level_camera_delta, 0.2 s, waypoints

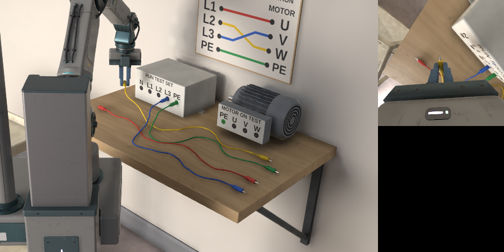R -190 763 1895, -1 100 2, 99 1 12, 11. Base. Camera 863, 2 44 90, 100 -5 0

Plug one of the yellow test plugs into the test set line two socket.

R530510470499534500489 B500500499
